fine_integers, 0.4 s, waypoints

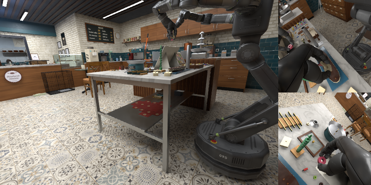R 546 41 1114, 0 0 -100, 95 31 0, 17, tips 15 27 125, 24 59 126, 6 61 125, -10 43 56, -22 42 51. L 441 240 1104, -24 5 -97, 19 98 0, 15, tips 14 -29 125, 24 -58 126, 6 -60 125, -10 -43 56, -22 -42 51. Base. Camera -12 1212 934, 63 -73 -27, -76 -64 -4
54571,4122,111357,-18443,-25413,59,1741,1543,2726,12524,2434,5858,12606,621,6076,12533,-1011,4314,5571,-2196,4191,5088,44106,24030,110421,-2814,-28836,-372,1484,1421,-2890,12452,2420,-5784,12560,598,-5964,12519,-1003,-4289,5599,-2197,-4178,5112,0,0,0

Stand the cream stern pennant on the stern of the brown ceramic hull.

54774,3287,111286,-18411,-25359,-46,240,1746,3929,12232,2285,5171,12385,582,5629,12369,-1024,4342,5557,-2156,4190,5082,44306,23212,110517,-2822,-28809,-494,0,1632,-3867,12182,2222,-5126,12369,566,-5788,12379,-994,-4246,5607,-2157,-4159,5125,19,-7,17
